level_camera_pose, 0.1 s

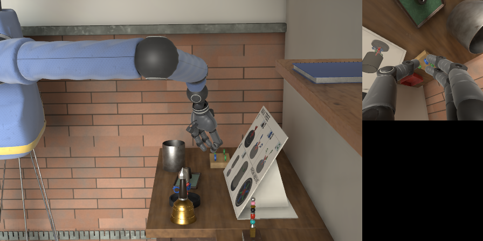R 101 616 1954, 19 89 41, -66 -19 72, 14, tips 0 -19 176, 15 18 178, -15 17 178. Base. Camera 721, 0 25 97, 100 1 0
R525654738519589541434481572014t500500500i500500500m500500500 B500500500

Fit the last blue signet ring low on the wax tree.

R530654748515586549452463580014
